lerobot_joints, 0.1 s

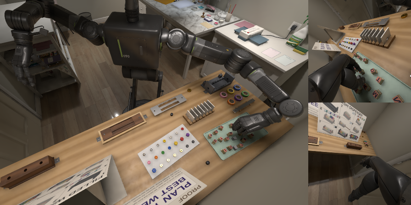R joints 57 114 -33 131 99 -64 29, 317 -398 242, 0 0 -100, 100 0 0, 96, tips 15 -12 123, 21 106 124, 4 106 125, -13 107 122, -28 104 102. L joints 44 79 -37 55 119 -97 -102, 355 589 55, 1 -4 -100, -24 97 -4, 10, tips 15 -29 124, 15 -64 125, 6 -43 74, -10 -40 66, -21 -39 60. Torso joints 276. Base. Camera 721 218 694, -58 -9 -81, -15 99 0
{"right_j1.pos": 56.6, "right_j2.pos": 113.8, "right_j3.pos": -33.3, "right_j4.pos": 130.8, "right_j5.pos": 98.7, "right_j6.pos": -64.3, "right_j7.pos": 28.6, "right_grip.pos": 100, "right_thumb_x.pos": 14.9, "right_thumb_y.pos": -12.1, "right_thumb_z.pos": 123.1, "right_index_x.pos": 21.1, "right_index_y.pos": 105.7, "right_index_z.pos": 124.2, "right_middle_x.pos": 4.0, "right_middle_y.pos": 106.4, "right_middle_z.pos": 125.3, "right_ring_x.pos": -12.5, "right_ring_y.pos": 106.7, "right_ring_z.pos": 121.6, "right_little_x.pos": -28.1, "right_little_y.pos": 104.4, "right_little_z.pos": 102.2, "left_j1.pos": 43.6, "left_j2.pos": 79.2, "left_j3.pos": -37.5, "left_j4.pos": 55.4, "left_j5.pos": 119.4, "left_j6.pos": -97.4, "left_j7.pos": -102.0, "left_grip.pos": 10, "left_thumb_x.pos": 15.0, "left_thumb_y.pos": -29.0, "left_thumb_z.pos": 124.1, "left_index_x.pos": 15.1, "left_index_y.pos": -64.2, "left_index_z.pos": 125.0, "left_middle_x.pos": 6.3, "left_middle_y.pos": -43.5, "left_middle_z.pos": 74.4, "left_ring_x.pos": -9.6, "left_ring_y.pos": -40.3, "left_ring_z.pos": 66.0, "left_little_x.pos": -20.9, "left_little_y.pos": -38.7, "left_little_z.pos": 59.9, "t1.pos": 275.8, "forward.pos": 0.0, "left.pos": 0.0, "turn_left.pos": 0.0}

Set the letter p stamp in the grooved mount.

{"right_j1.pos": 56.6, "right_j2.pos": 113.8, "right_j3.pos": -33.3, "right_j4.pos": 130.8, "right_j5.pos": 98.6, "right_j6.pos": -64.3, "right_j7.pos": 28.6, "right_grip.pos": 100, "right_thumb_x.pos": 14.9, "right_thumb_y.pos": -12.0, "right_thumb_z.pos": 123.1, "right_index_x.pos": 21.1, "right_index_y.pos": 105.6, "right_index_z.pos": 124.2, "right_middle_x.pos": 3.9, "right_middle_y.pos": 106.3, "right_middle_z.pos": 125.3, "right_ring_x.pos": -12.6, "right_ring_y.pos": 106.7, "right_ring_z.pos": 121.6, "right_little_x.pos": -28.2, "right_little_y.pos": 104.3, "right_little_z.pos": 102.2, "left_j1.pos": 44.7, "left_j2.pos": 79.6, "left_j3.pos": -36.8, "left_j4.pos": 58.2, "left_j5.pos": 119.4, "left_j6.pos": -96.9, "left_j7.pos": -98.0, "left_grip.pos": 10, "left_thumb_x.pos": 14.6, "left_thumb_y.pos": -29.4, "left_thumb_z.pos": 124.4, "left_index_x.pos": 14.7, "left_index_y.pos": -64.6, "left_index_z.pos": 125.0, "left_middle_x.pos": 6.1, "left_middle_y.pos": -43.3, "left_middle_z.pos": 74.8, "left_ring_x.pos": -10.0, "left_ring_y.pos": -40.0, "left_ring_z.pos": 66.6, "left_little_x.pos": -20.6, "left_little_y.pos": -38.7, "left_little_z.pos": 60.0, "t1.pos": 275.8, "forward.pos": 0.0, "left.pos": 0.1, "turn_left.pos": 0.0}
